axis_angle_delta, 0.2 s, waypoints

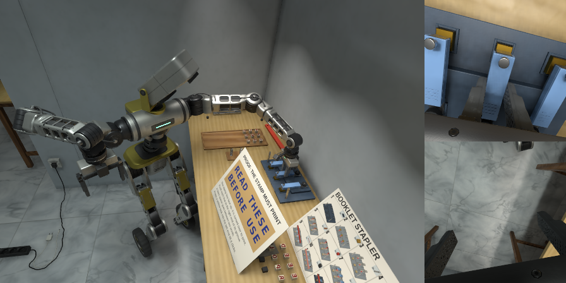R 318 -341 328, 0 0 -100, 0 100 0, 110. L 504 466 58, 0 0 -100, -89 45 0, 24. Base. Camera 1002 -439 1009, -60 50 -63, 61 79 4

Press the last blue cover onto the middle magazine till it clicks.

left position: 0.0 0.0 -0.6; gripper: 1.8
base: 0.0 0.0 0.0
